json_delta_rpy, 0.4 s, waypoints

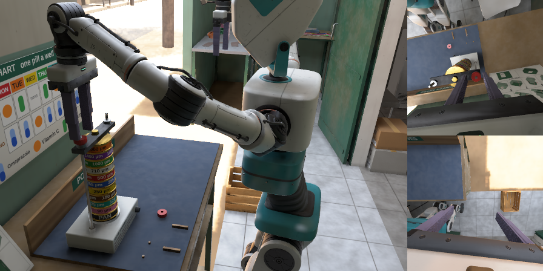R 373 -414 1279, 0 0 -100, 0 -100 0, 128. L 460 447 1236, 0 0 -100, -11 99 0, 48. Base. Camera -65 1078 1596, 29 -86 -43, -94 -33 3

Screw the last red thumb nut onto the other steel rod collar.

{"right": {"position": {"x": -0.4, "y": -0.4, "z": 0.1}}, "left": {"position": {"x": -60.6, "y": -58.4, "z": 10.1}, "rotation": {"roll": 0.1, "pitch": 0.1, "yaw": 34.1}}, "base": {"forward": -0.1, "left": -0.1, "turn_left": 0.0}}
